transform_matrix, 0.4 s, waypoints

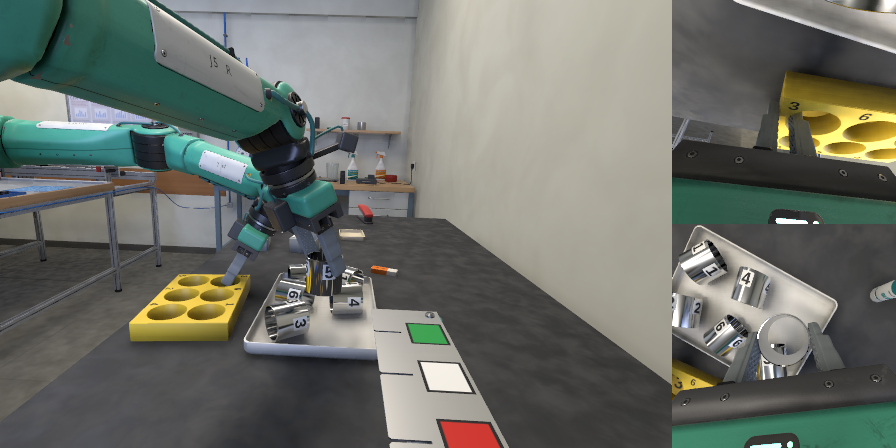R 583 -421 127, 42 2 -91, 4 -100 0, 52. L 525 -166 26, -43 25 -87, -51 -86 0, 12. Camera 322 -829 285, 55 81 -21, 83 -56 4
right matrix: 0.905 0.042 0.424 0.583 0.039 -0.999 0.016 -0.421 0.424 0.002 -0.906 0.127; gripper: 0.052
left matrix: 0.747 -0.506 -0.432 0.525 -0.440 -0.863 0.250 -0.166 -0.499 0.003 -0.867 0.026; gripper: 0.012

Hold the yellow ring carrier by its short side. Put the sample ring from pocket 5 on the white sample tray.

right matrix: 0.901 0.077 0.427 0.608 0.073 -0.997 0.025 -0.451 0.427 0.009 -0.904 0.117; gripper: 0.042
left matrix: 0.745 -0.506 -0.435 0.524 -0.440 -0.863 0.249 -0.166 -0.501 0.006 -0.865 0.026; gripper: 0.000
